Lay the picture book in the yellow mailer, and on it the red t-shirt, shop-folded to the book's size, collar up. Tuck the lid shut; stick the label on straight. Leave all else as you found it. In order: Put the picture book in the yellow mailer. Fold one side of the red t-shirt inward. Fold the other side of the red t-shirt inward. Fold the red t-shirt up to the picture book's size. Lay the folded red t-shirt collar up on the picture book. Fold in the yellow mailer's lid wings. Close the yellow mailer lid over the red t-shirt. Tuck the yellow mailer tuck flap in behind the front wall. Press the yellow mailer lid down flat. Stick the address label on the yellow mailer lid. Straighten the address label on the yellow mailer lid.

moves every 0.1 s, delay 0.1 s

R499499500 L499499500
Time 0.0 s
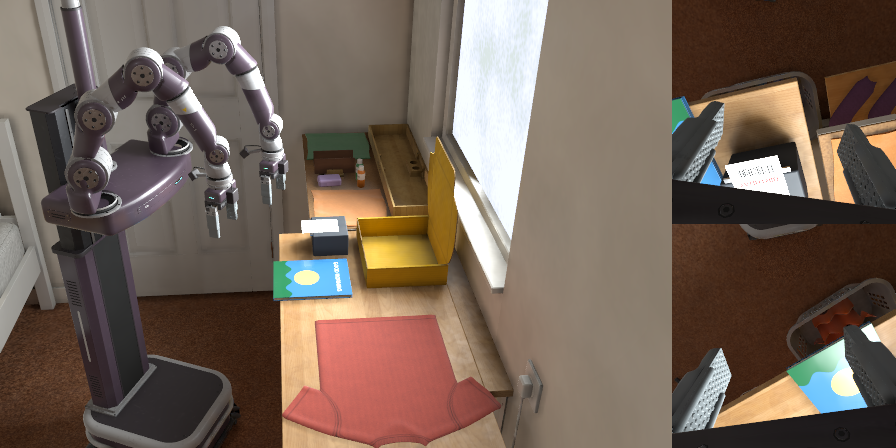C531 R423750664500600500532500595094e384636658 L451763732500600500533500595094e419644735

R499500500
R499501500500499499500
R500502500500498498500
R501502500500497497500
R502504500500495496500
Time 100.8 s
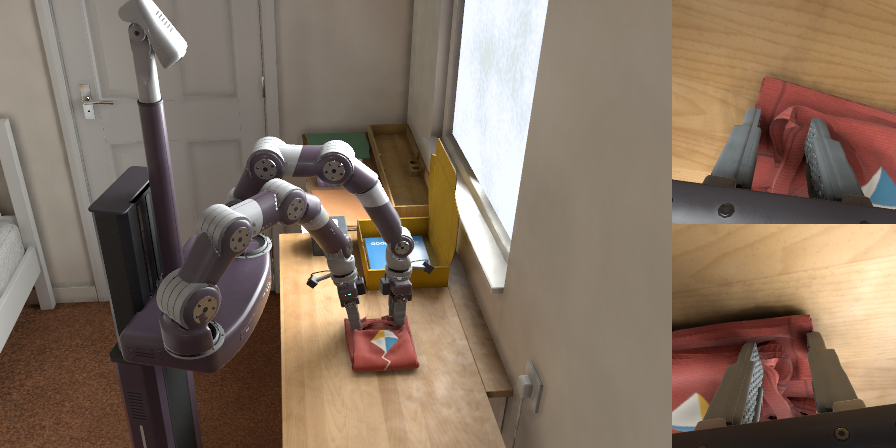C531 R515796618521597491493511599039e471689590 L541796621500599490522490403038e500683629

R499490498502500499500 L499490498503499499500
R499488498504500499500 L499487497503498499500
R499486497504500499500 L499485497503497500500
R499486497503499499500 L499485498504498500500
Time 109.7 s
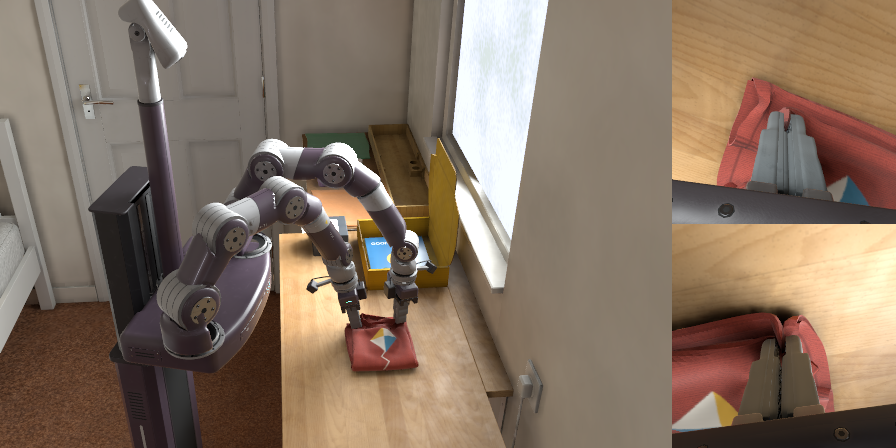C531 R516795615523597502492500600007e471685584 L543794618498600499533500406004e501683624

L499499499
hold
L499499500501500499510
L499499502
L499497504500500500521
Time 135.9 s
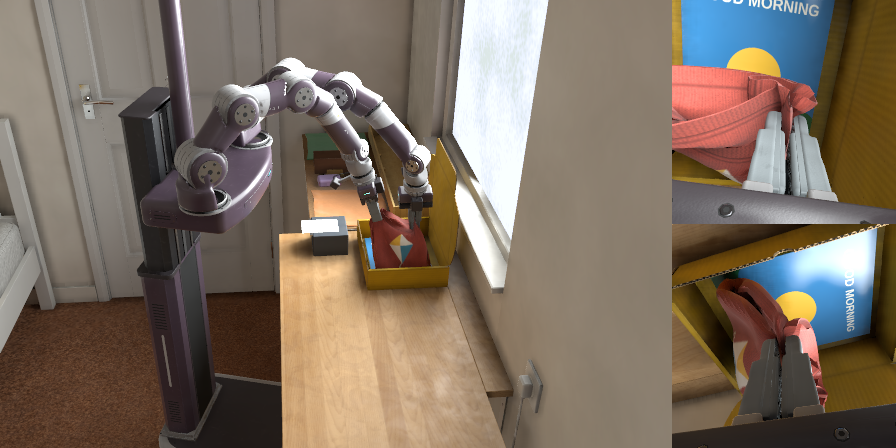C531 R532759692531595502499498600007e474652665 L558766693504599513600496503007e504664700

R501511513 L501507512
R500511513 L501508512498500500500
R500512513 L501509512
R500512512 L501509512498499499500
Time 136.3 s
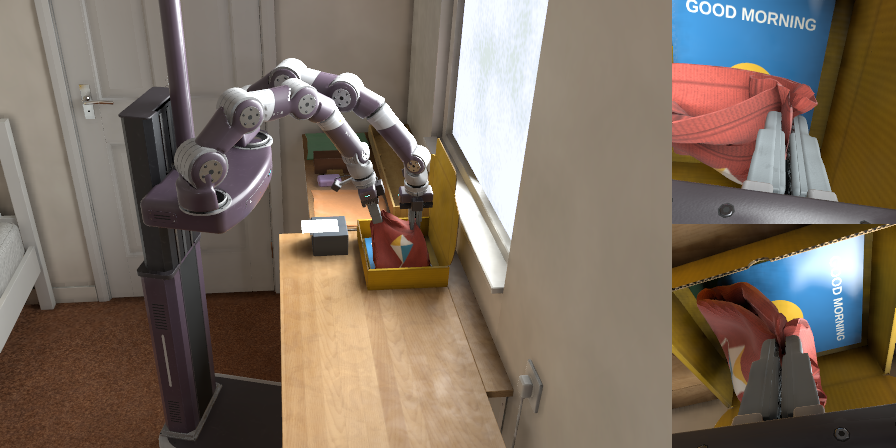C531 R533764699531595502499498600007e475658669 L559770698503599510600496504007e506667704

R500512512500499499500 L500510511
R501512512 L500510512499500500500
R501513511500499500500 L501510511498500500500
R501513510500498500500 L501511511
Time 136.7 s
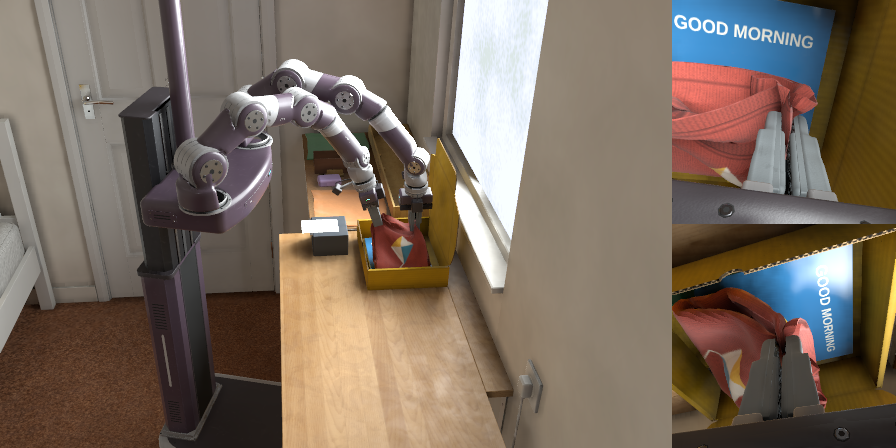C531 R534770704531595502499498600007e476665673 L560774704503600507600496505007e507670708

R501514510 L501511511498499499500
R500514510 L500511510498499499500
R500514509 L500511509498500500500
R501514508 L500511509
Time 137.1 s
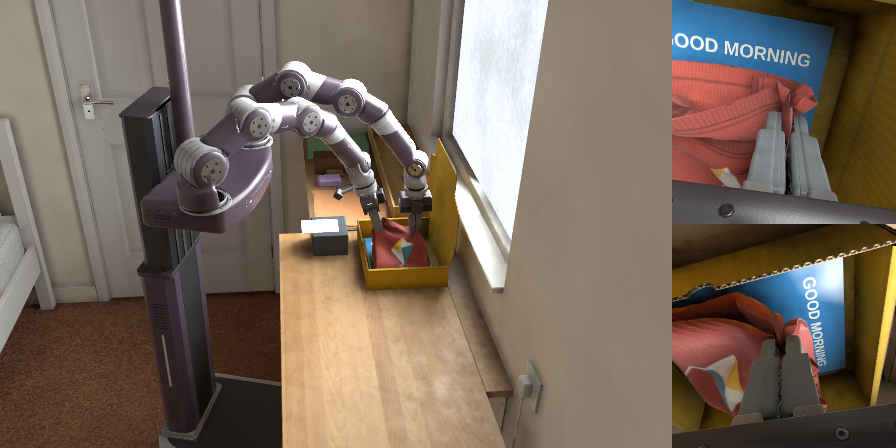C531 R534777709530595502497499600007e477673676 L560780709504600504600496506007e509674712

R501516508 L500512509499500500500
R501515507 L501512508498499499500
R500514506 L500510507
R500511505 L499509506499500500500
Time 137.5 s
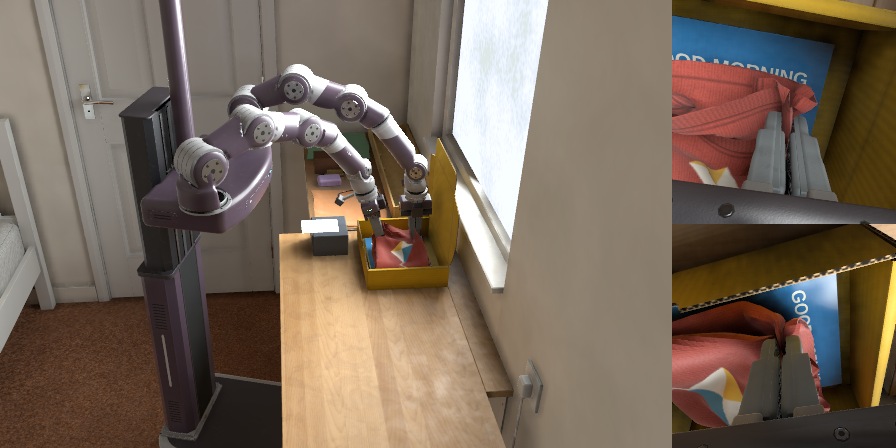C531 R535784713530595502497499600007e477682678 L561786713503600502600496507007e510679715

R499509503 L500506504
R500507502 L499505503
R500504501 L499503501
R499502500500499500500 L499502501
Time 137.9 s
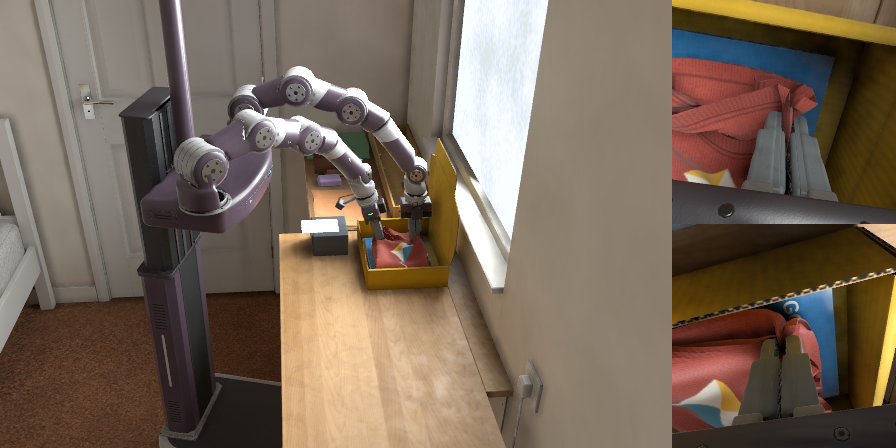C531 R536788714531595502497499600007e477688679 L561789715503600501600497507007e511682717

R499500500
hold
hold
R498499501500500500506 L499499499499500500508
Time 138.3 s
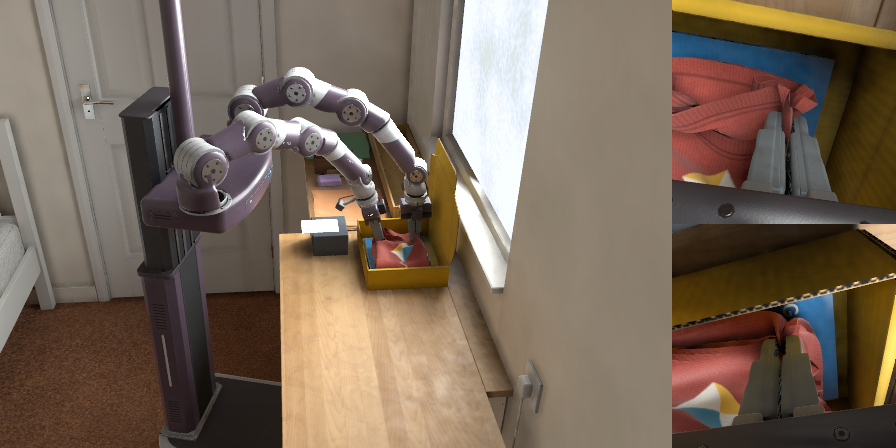C531 R536789715530595502496499600007e477689679 L561790715503600501600497507007e511683717

R498500503500500500519 L499500499499500500523
R497501505 L499500500
R496499507500500499505 L498498501500500500504
R495492508 L497491502
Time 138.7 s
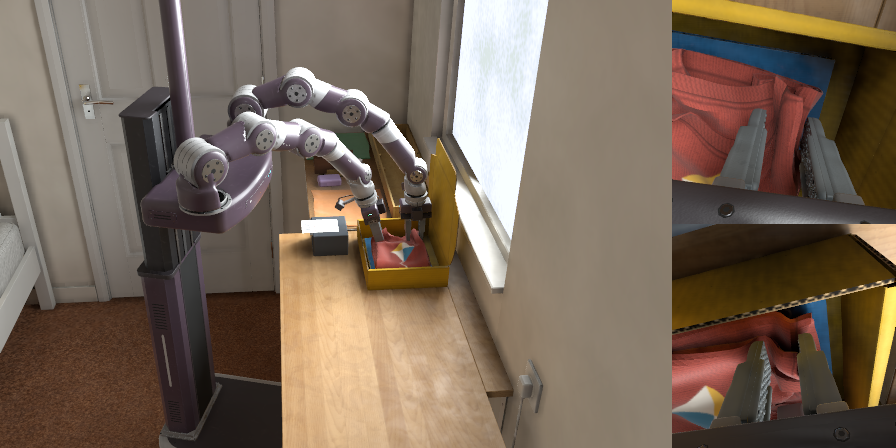C531 R535790716530595502496499600031e477690680 L562790715503600500600497507035e511683718

R494486507 L496484502
R492481503 L495480503
R490479497 L495478504
R489477494 L495477505
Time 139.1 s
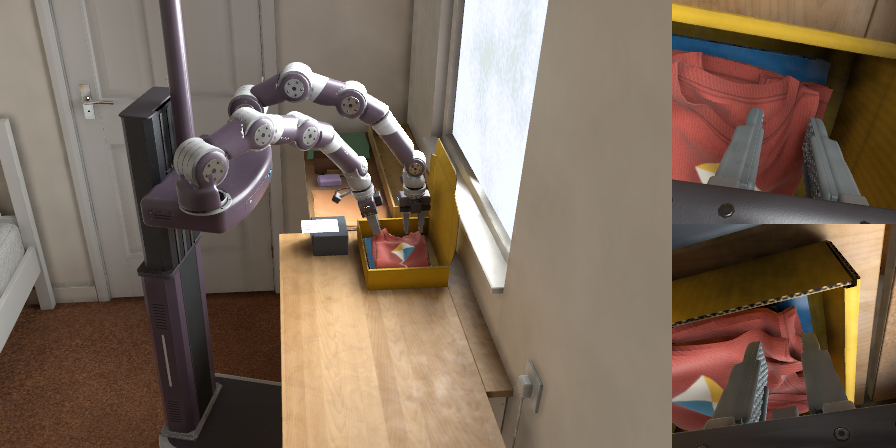C531 R533783719531595502496499600031e475685681 L560783717503600500600497507034e510677719

R489477492 L495477506
R489478490 L494478506
R489479490500500501500 L494479507
R490481489 L494481507500498499500
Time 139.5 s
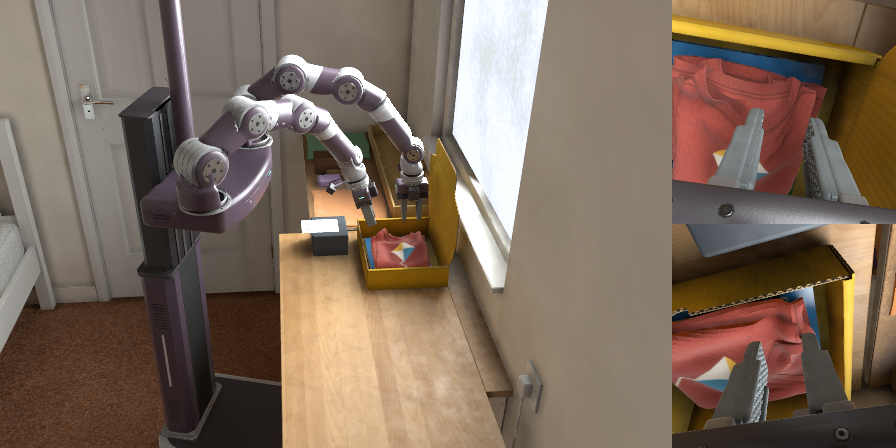C531 R528774716531595503496499600031e473673680 L558774720503600500600497507034e508668720

R490484488500500501500 L493482507500497499500
R490486487499500502500 L492483507500496499500
R491486486499500502500 L492484508500494498500
R491486485500500502500 L492485508500494498500
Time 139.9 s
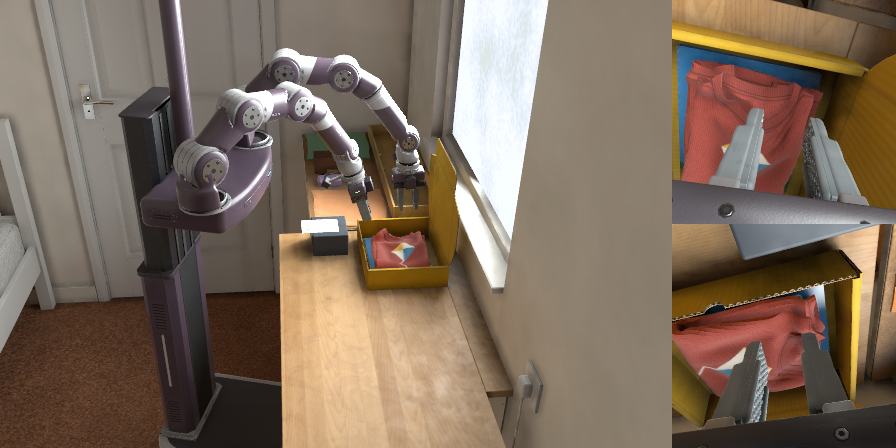C531 R525767711530595502496499600031e471663677 L555766723506600500599494512034e505660722

R492486484500499502500 L491485508500495498500
R492487482499499502500 L491485509500495498500
R491487480499500502500 L490485509499494498500
R492488480 L489486509499494498500
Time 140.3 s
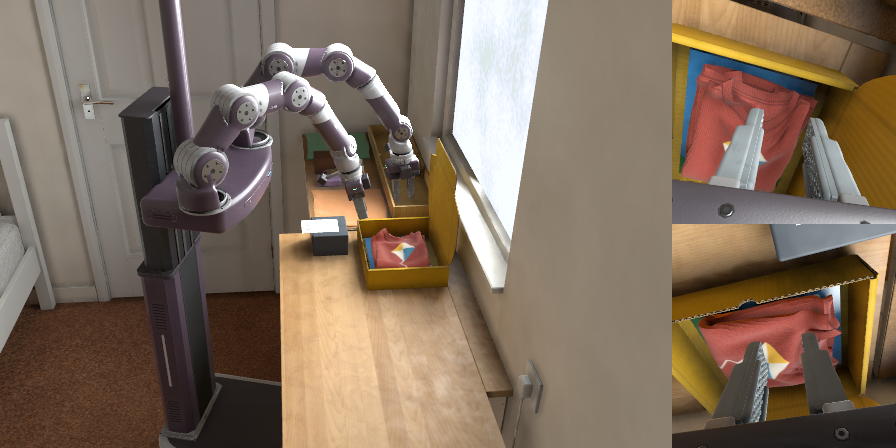C531 R521762703527596502495499600031e470655673 L552760727509600500597491521034e500652725

R493489479500500502500 L489487510500494498500
R493490477499499502500 L489487510500494498500
R493490476499499502500 L489487510500495498500
R493491476 L488489511500495498500
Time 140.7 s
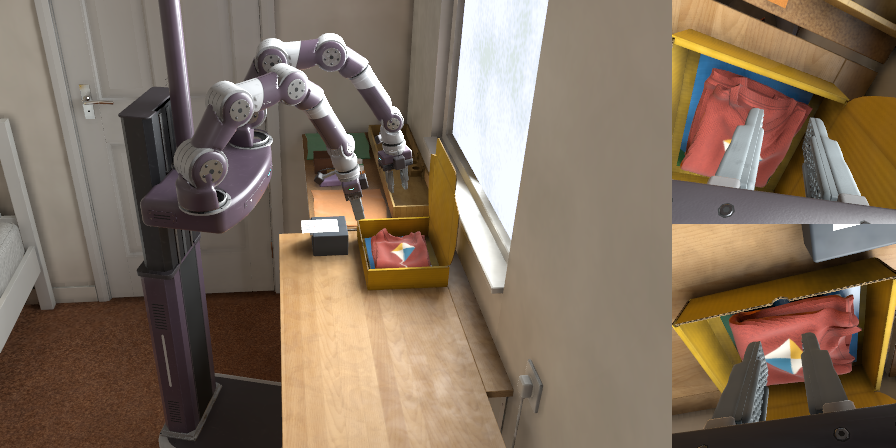C531 R519757694525597502494499600031e469648667 L547755732513599500595487530034e495646727

R493492475499500502500 L487490511499494498500
R494494475 L487491510499495499500
R495495478500500501500 L489492509500496499500
R496496481 L491494507500496499500
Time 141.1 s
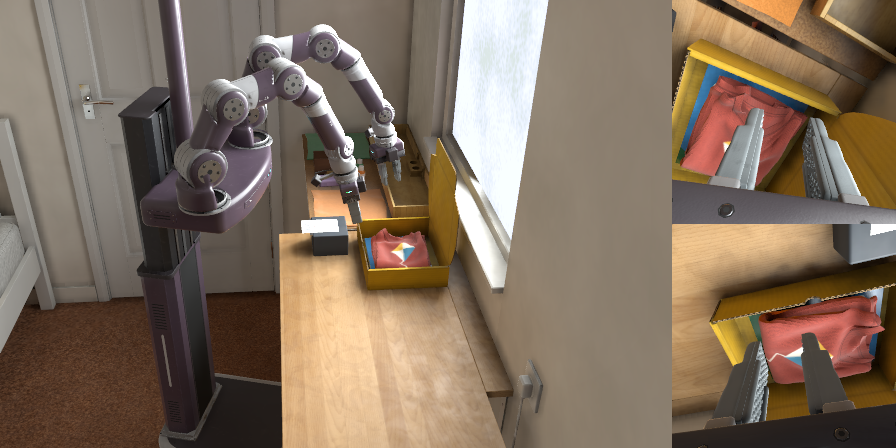C531 R516754683523597502494500600031e468643661 L542751737516599500592485537034e490641730

R496497485499499501500 L492496506500497499500
R497498490 L494497504500498499500
R498499493 L496498502
hold
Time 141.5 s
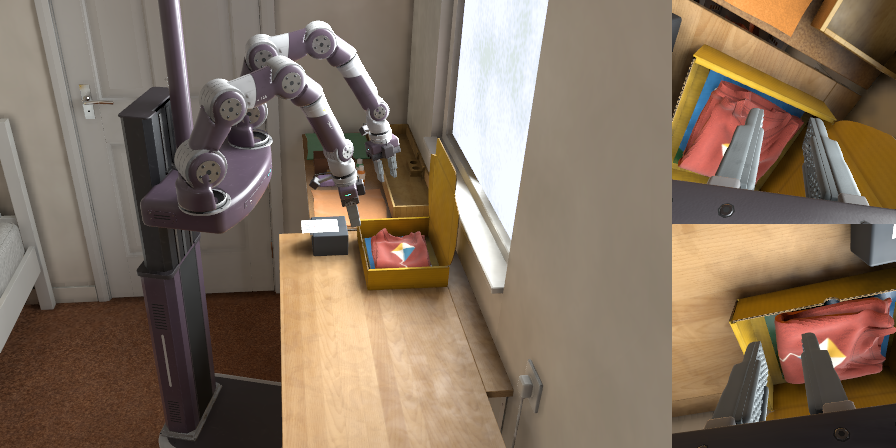C531 R516753678521598502493500600031e468640658 L540750739518598500590484541034e487639731

hold
hold
B500501505
B500505518
B500509535
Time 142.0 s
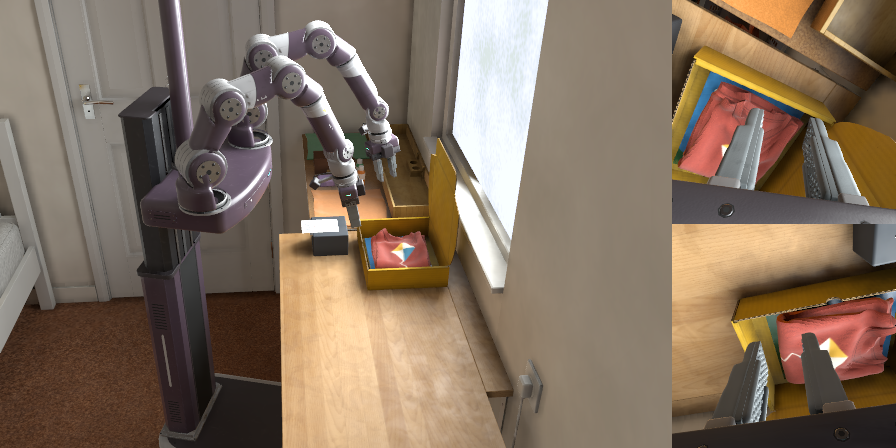C531 R516753678521598502492500600031e468640658 L539750740517598501590484541034e487638732

B500513549
B500515557
B500516559
B501514553
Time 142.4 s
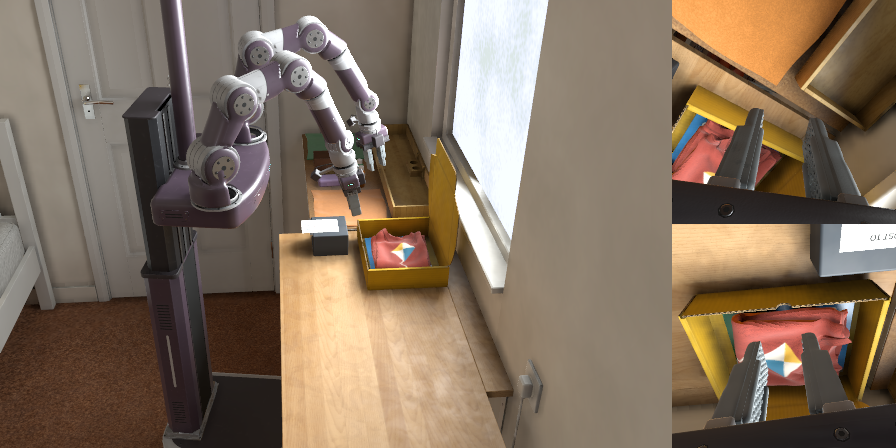C531 R516753698521598505478500598031e471640671 L531750762517598503583484553034e480638747

B501510541
B500506523
hold
hold
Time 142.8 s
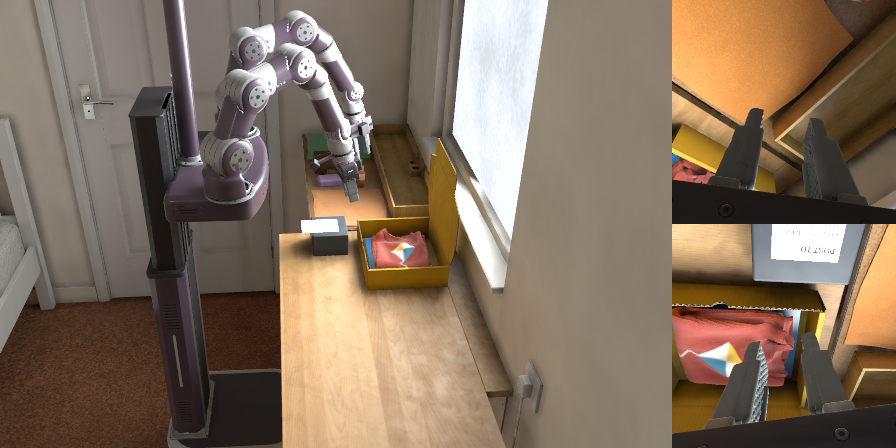C531 R513753715520598507467501594031e473640683 L520750781517598505576484563034e472638759

hold
hold
R499499501
hold
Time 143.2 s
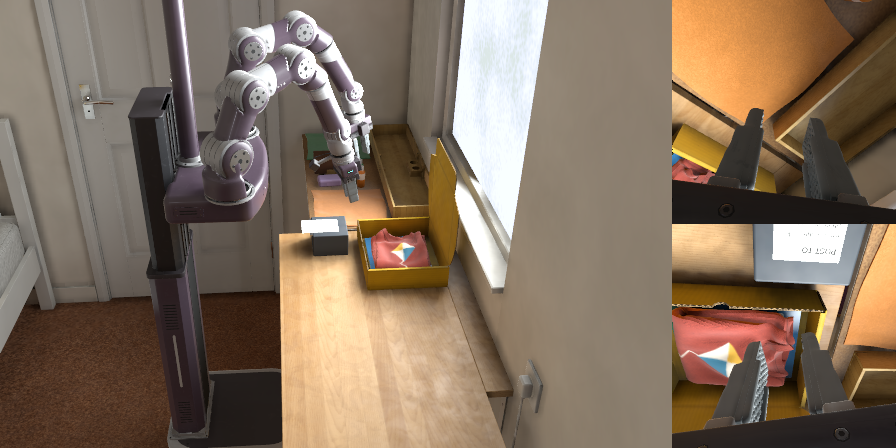C531 R513753714520598507467500594031e473640683 L520750780517598505576484563034e472638759

hold
hold
R500498496 L500498498
R501497494500499499500 L501497497
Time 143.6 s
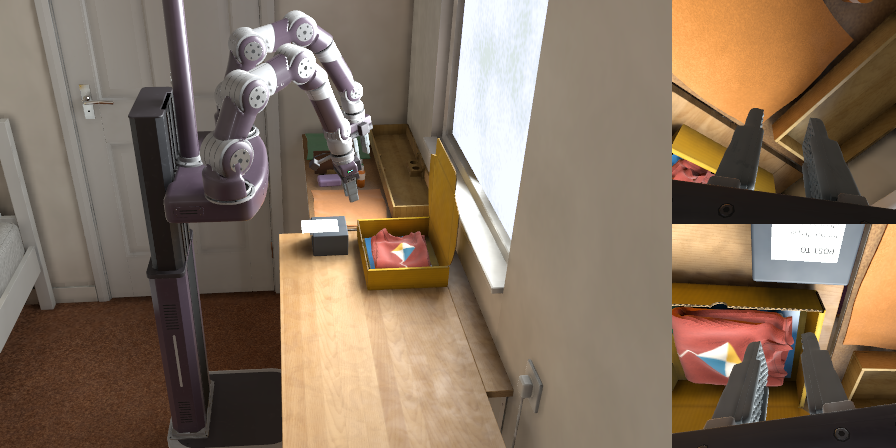C531 R513753715520598507467500594031e473640683 L520750781517598505576484563034e472638759

R502496490500498499500 L502495496499501499500
R503494484500497499503 L503493495499502498500
R505491479500496498500 L505492493499502498500
R507490474500495497500 L507490491499503498503
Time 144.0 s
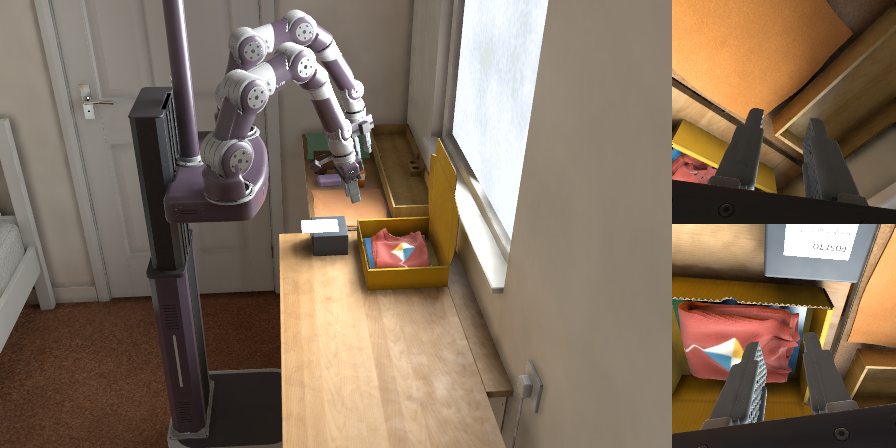C531 R515752711521597508464501593034e473638680 L522748780518598504577483562034e471638759

R509489470500494497500 L509487489498504497500
R512487467499493496503 L511486488498504497500
R515485464499492495500 L513486488498504496500
R517484462499492495500 L514485487497504496503
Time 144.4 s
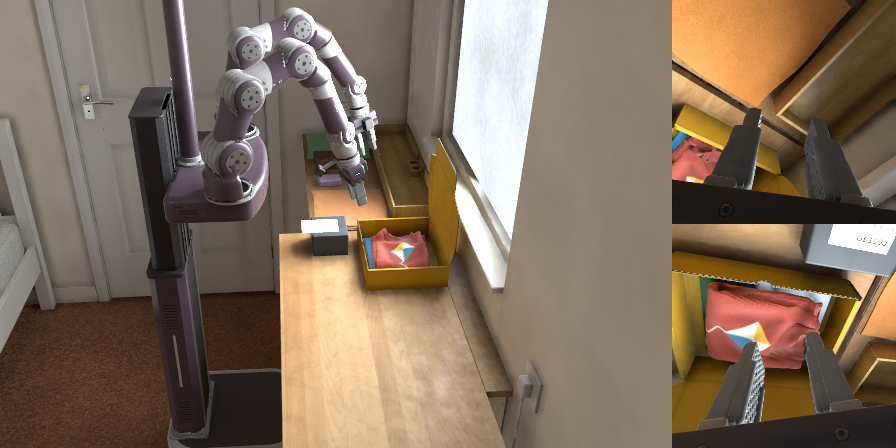C531 R519747698525596510455502589037e474633671 L526743776522598501579482559037e471636757

R518485463499492496500 L515485486497504496500
R520486464499492496505e509488478 L515486487498505496500
R522486465499491495500 L516486487498505496500
R521486466499491495500 L516486487497504496504
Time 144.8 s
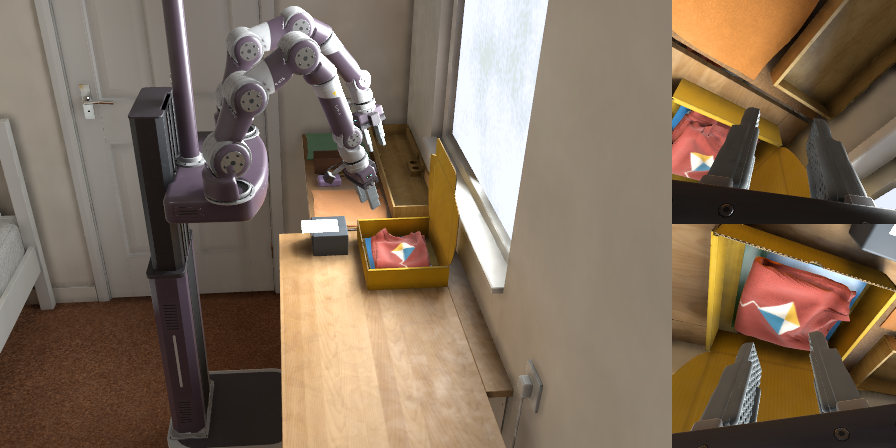C531 R527741683530595513445506583042e477626662 L533737770527596496582479554040e470634754

R519487468499491495500 L515487486497504496500
R520488471499491496504 L517488487497505495500
R522489475499491496500e503503484 L518490488497505495500
R523490480499491495500 L518491488497505496500
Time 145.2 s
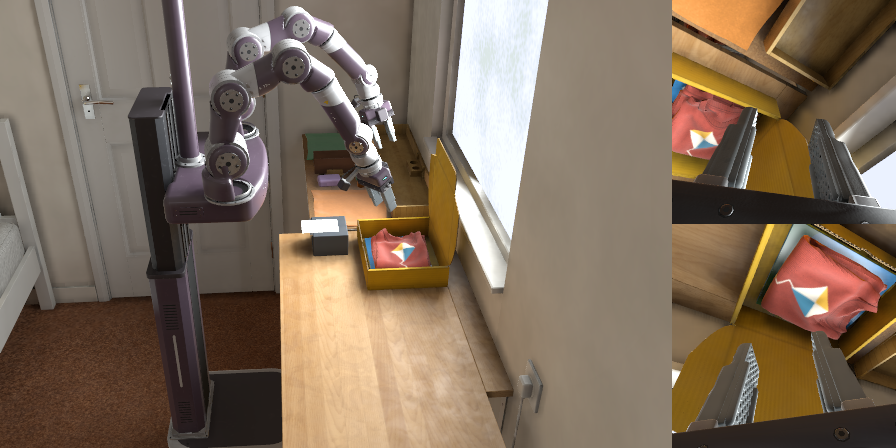C531 R537735669534593517433510574046e473629651 L540732764533594490584476549044e471634753

R523490482499490494500 L518491488497505496500
R523489484500489494500 L518490488497505495500
R524489485500488494500 L518491488497506494500
R525490486499487493500 L518492488497506494500
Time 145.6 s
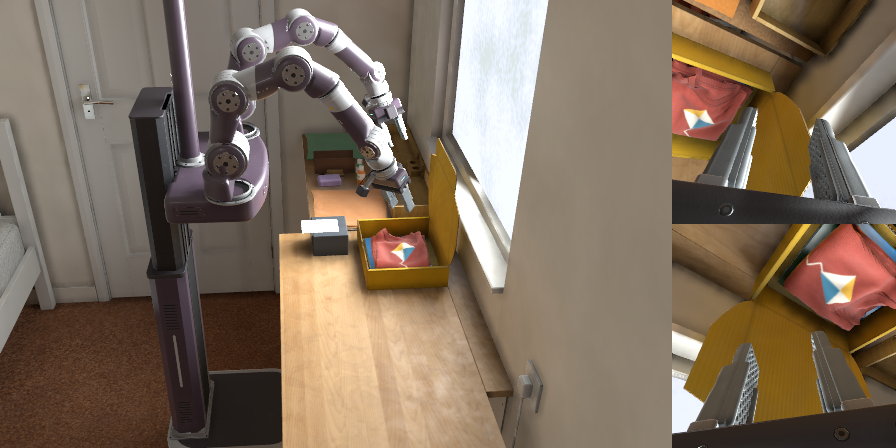C531 R548731662538590523424516562046e475631645 L549728760538591483586473544044e474636752

R528491487499486492500 L520492488497506495500
R529491488500486492500 L521492488496506495500
R530491490500486493500 L521492489496506494500
R531491491500486493500 L521493489497506494500
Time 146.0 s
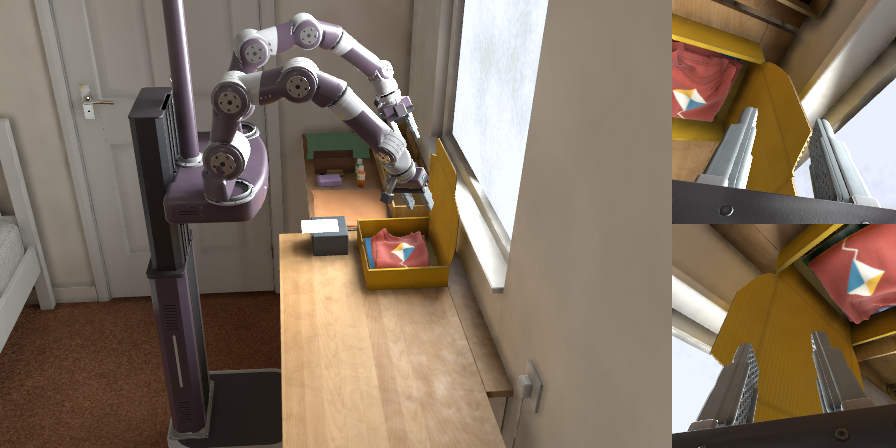C531 R560727656541586531414525545046e480637640 L559725754542587475587468537044e477639752

R530492493500487493500 L519494490497505495500
R527493495500489493500 L518495490497504495500
R524494497500490494500 L516495492497504495500
R521495499500492495500 L513496494498504496500
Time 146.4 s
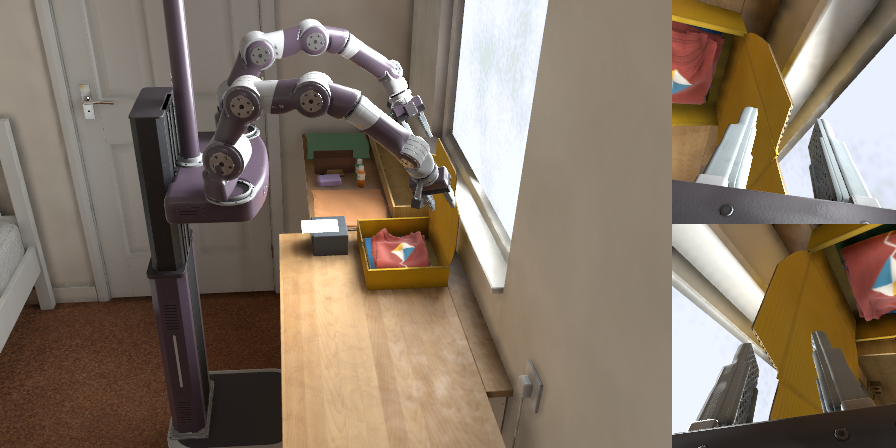C531 R574724653542582539410534527046e488644637 L568723750546583468587463531044e482643752

R517496500500494496500 L510497495498503497500
R512496500500495496500 L507498496498502498500
R507497500500496497500 L505498498499501498500
R504498500 L502498498
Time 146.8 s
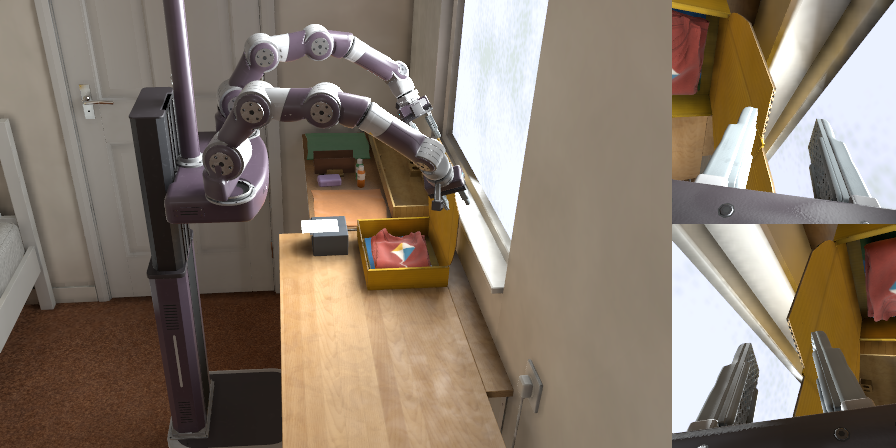C531 R582722652542579544409539516046e493649635 L573722747548580463587460528044e485647753

L500498499500501499500
L499499500
R499499500
hold
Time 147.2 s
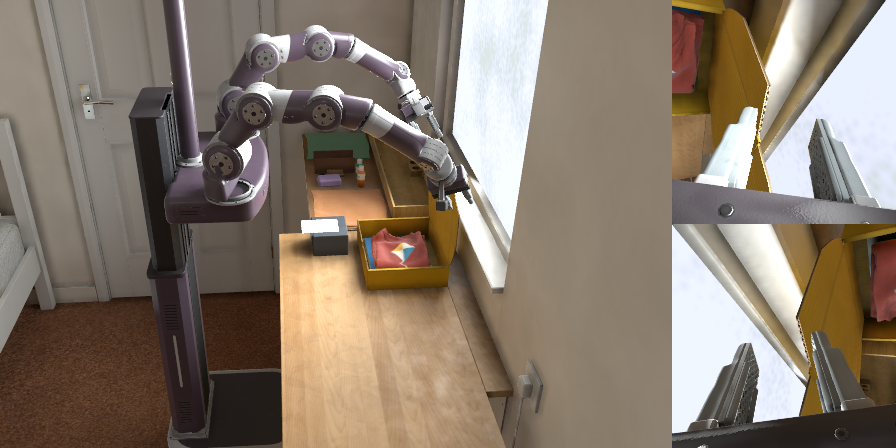C531 R583722652542579544410540515046e494650635 L574722747549579462587459527044e485647753

hold
hold
hold
L498499501
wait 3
R499502501 L499502499
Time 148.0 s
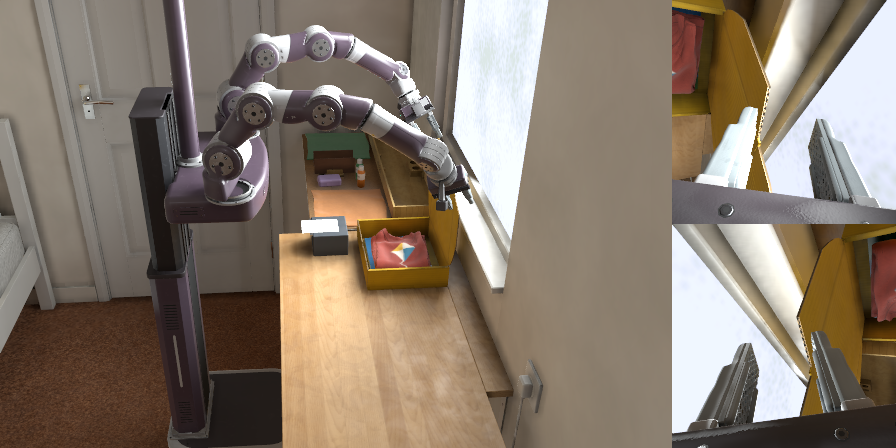C531 R583722652542579544410540515046e494650635 L574722747549579462587459527044e485647753

R499505502 L499505498
R499510504 L500510496
R500514505500499499497 L501514495500500500497
R500516506 L501516495
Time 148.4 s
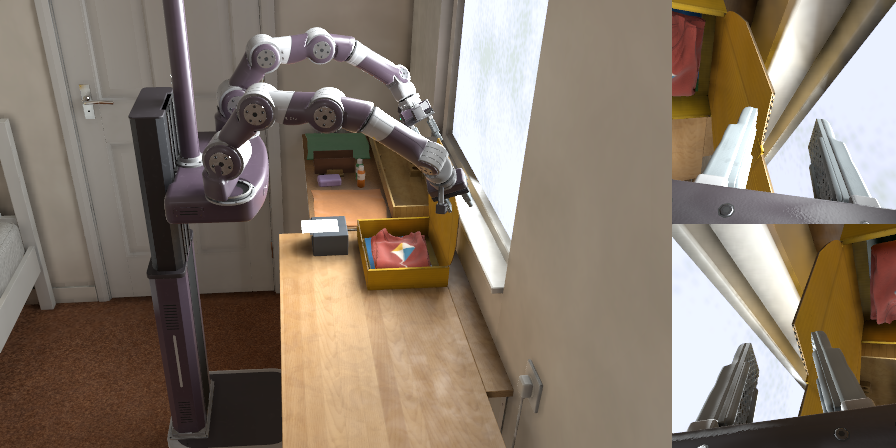C531 R583726654542579545410540515046e495652635 L575726746548579462587459527044e486649753

R499516506 L500516495
R499516506 L500516495
R500516506 L500517495
R499517505 L500517495
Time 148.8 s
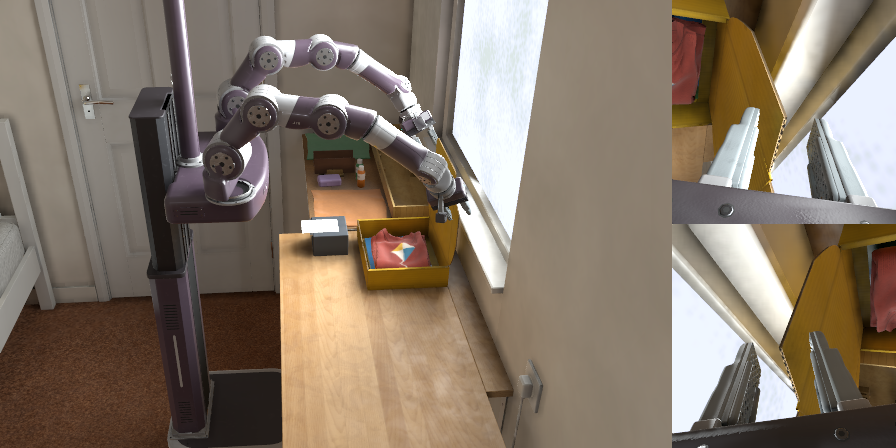C531 R584733656542579545410541514043e497656636 L576733744548579462587459527041e488654752

R500515505499500500497 L501515496
R499511504500501500497 L501511497
R499506503 L500506498
R498502501500500499500 L498502498
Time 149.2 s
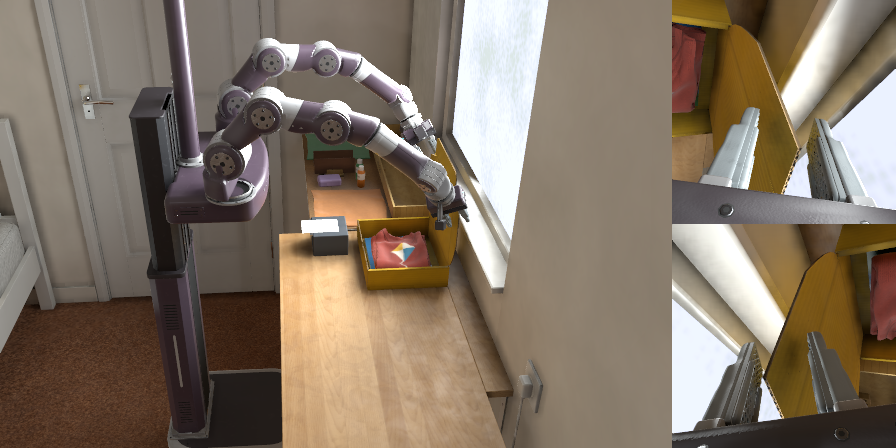C531 R584739658543579545410540515040e498661637 L577740742548579462587460527041e490658752

R498500500
hold
hold
hold
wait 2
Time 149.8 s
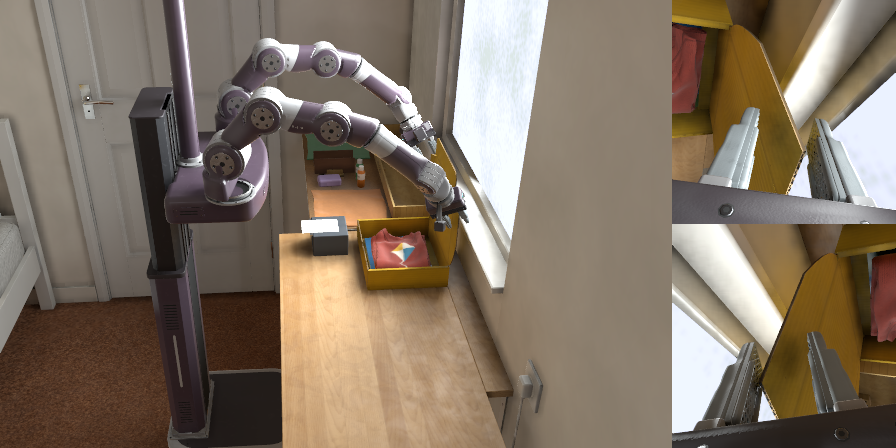C531 R584740659543579545410541515040e498661637 L576740742549579462587459527041e490659751

R499498501
hold
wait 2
R498499499500501501497 L498499500499499501497
R497499499501502502490 L498499501498498501488
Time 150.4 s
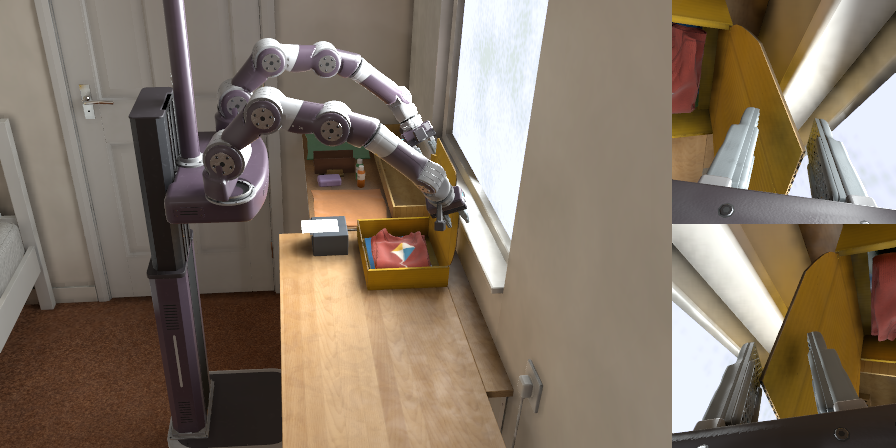C531 R585740659543578545410541515040e498661638 L576740742549579462587459527041e490659751

R496499499502504502500 L497499501498496502500
R495500499503506503496 L495499501497494503496
R494499499503508505500 L494499500496491504500
R493499499503510506496 L493499500496489505496
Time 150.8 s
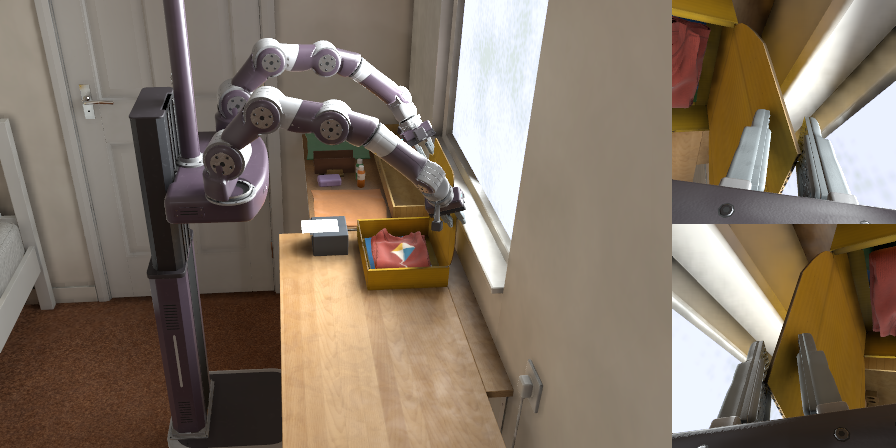C531 R584740658543579544410537521026e498660637 L576740742548579462587463534025e490658752

R492499500503512506500 L492499499496488505500
R491499501503513506497 L492499498496487506497
R491499501504513506500 L492499497496487506500
R492499502504513506497 L492498497496487506497
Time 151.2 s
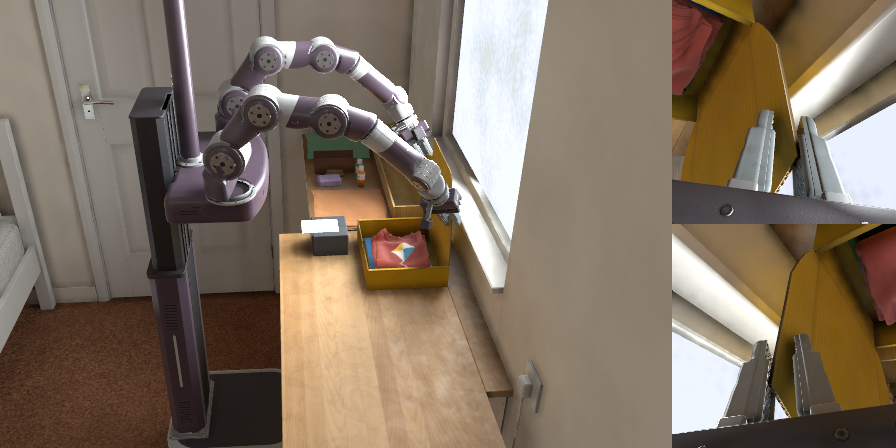C531 R581740658543581540412527538020e496657638 L573740742548581466581473552020e488654750

R492498503503514506500 L492498496496487506500
R493498504502514506497 L493498495497486506497
R493498505502514506500 L493498494497486505500
R492499505502514506497 L493499493497486505497
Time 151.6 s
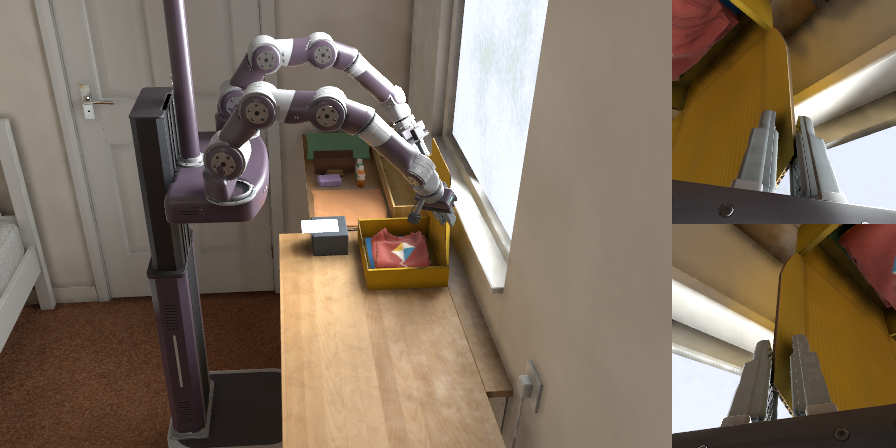C531 R578740658543583535420517557016e495653640 L570740741547584472571483568016e487650748

R492499506502513506500 L494499492497487506500
R493498507502513506500 L495499493497487506500
R494498507502514505500 L495498493497486505500
R495498506502515504500 L495498493498485504500
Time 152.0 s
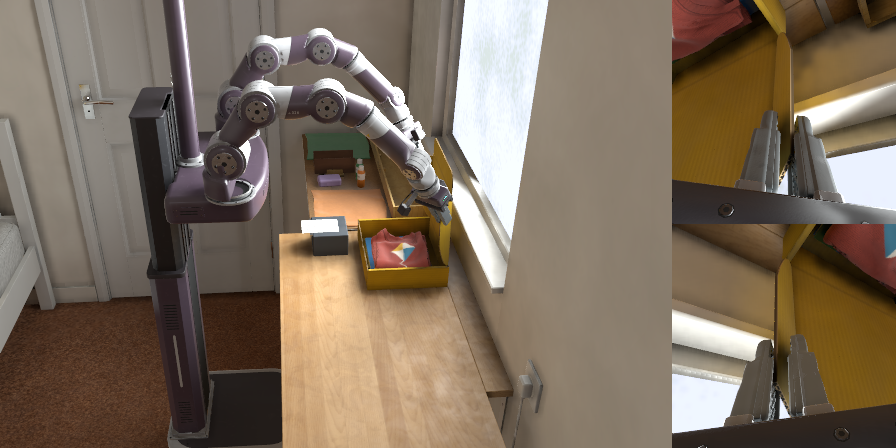C531 R575740660541587528432508573014e495649643 L568740739545586478556492583013e487647745

R495498506501514504500 L495499493498486504500
R495498507501514504500 L495499493498486504500
R495499507501515503500 L496499493499485504500
R496498507501515503500 L497499493499485504500
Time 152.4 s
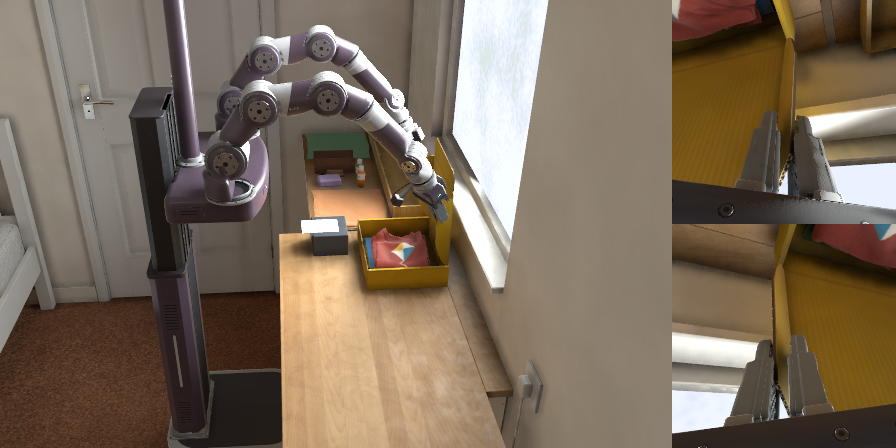C531 R573740662541589521450503587014e495646647 L566740737544589485536497593013e488644741

R497498507501514504500 L498498493498486503500
R498498506502514504500 L498499493498486503500
R498498507502514503500 L499499493498485503500
R498498507502515502500 L499499494498485502500
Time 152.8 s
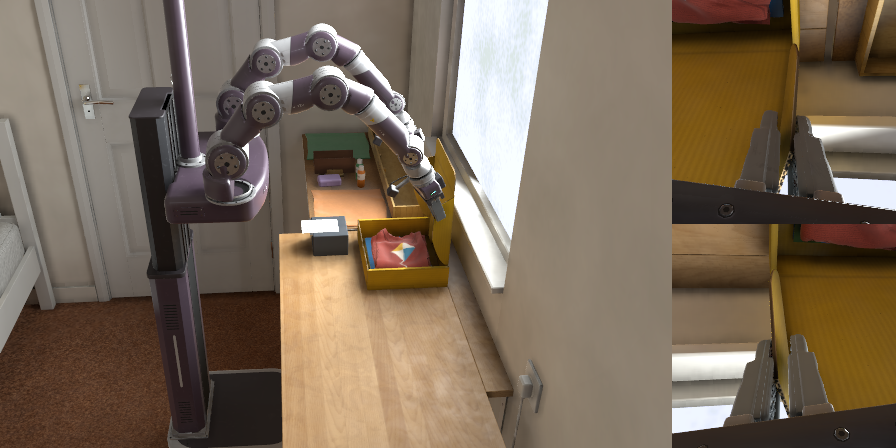C531 R572740665540591513471499596014e495644651 L566740734541591493514501599013e489642738

R498499506502515502500 L498499494498486502500
R498499506502514502500 L499499494498486502500
R499499507502514502500 L499499494498485502500
R498499507502515502500 L499499493498485502500
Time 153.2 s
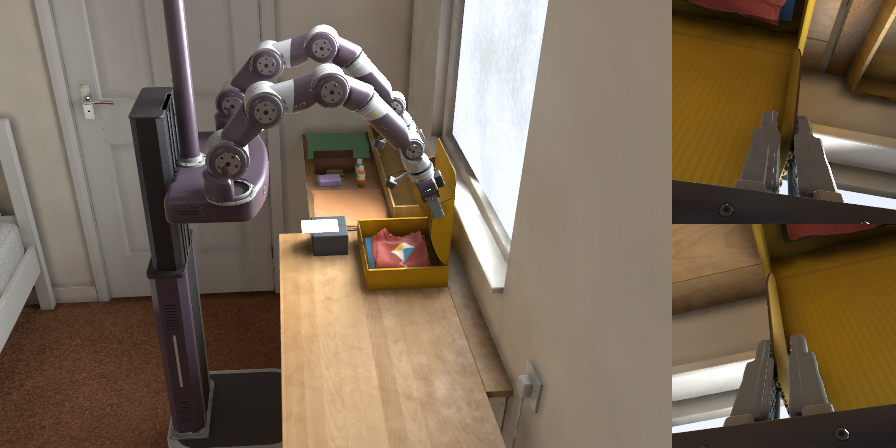C531 R572740667539592507494495600014e495644654 L566740732539592499491505600013e490642734

R498499506503515502500 L499499493497485501500
R499499507503514501500 L500499493497486500500
R499499507503514500500 L500499493497486500500
R500499506503513500500 L500498494497487500500
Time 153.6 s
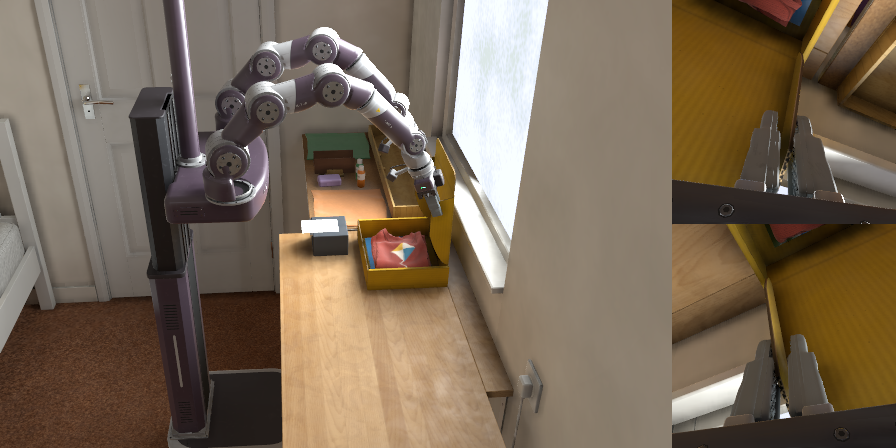C531 R572740669537593501516492598014e496645657 L566740730537593504469508595013e490643731

R500499505503511500500 L500498495497489499500
R499499504502509500500 L500499495498492499500
R499499503501506500500 L500499496499495500500
R499499503501503500500 L500499498499497500500
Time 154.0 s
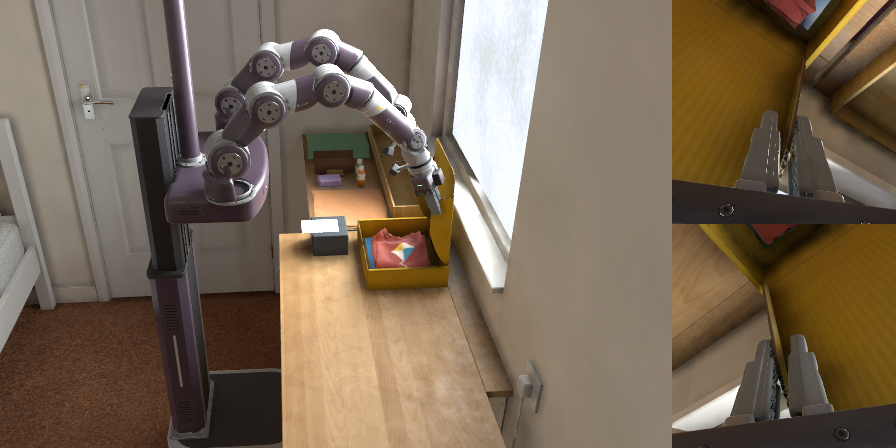C531 R572740671537593498533489594014e496646659 L566740728537593507454511588013e490644729

hold
R499499501
hold
hold
R499499501500500500519 L499499499500499500519
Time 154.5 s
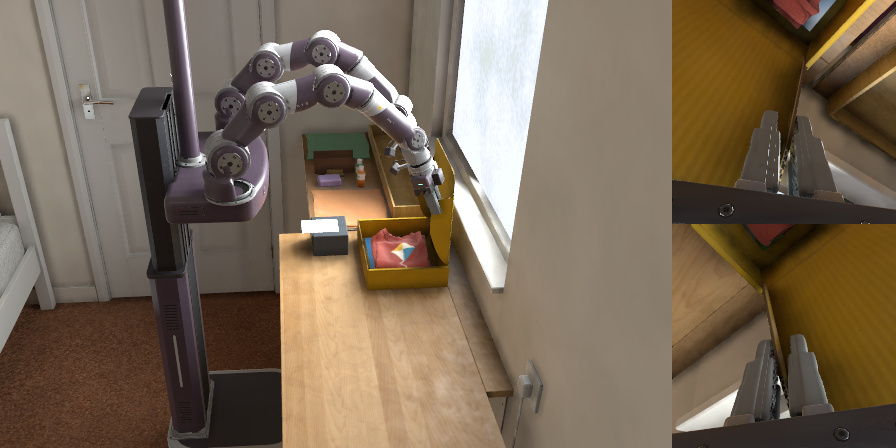C531 R572740672537593497536488593014e496646659 L567740727537593508451512586013e490644729

hold
R499499500
hold
R499499500501500499519 L499499500499500500520
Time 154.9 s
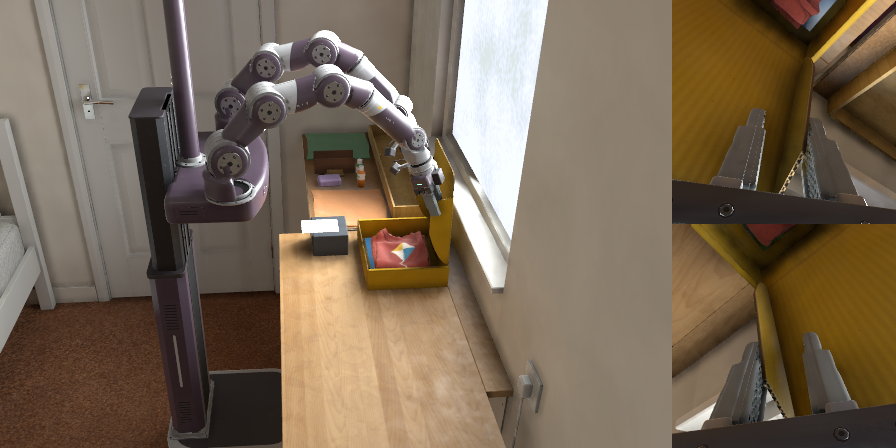C531 R572740672537593497536489593033e496646659 L567740727536593508450512586032e490645729

hold
R499499500500500500500
hold
hold
